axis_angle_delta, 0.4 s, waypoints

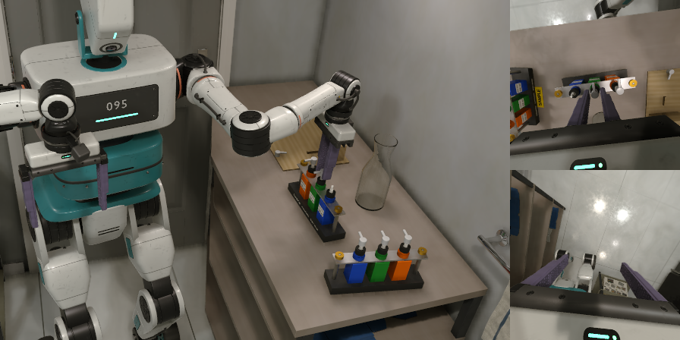R 333 -168 258, 0 0 -100, 0 -100 0, 128. L 297 515 146, -1 -3 -100, -99 15 0, 26. Base. Camera 1310 -381 1088, -67 45 -58, 49 87 10

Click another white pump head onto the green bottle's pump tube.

right position: 0.0 0.0 0.0
left position: 0.0 -0.1 2.3; rotation: 0.98 -0.20 0.00 1.5
base: 0.0 0.0 0.0
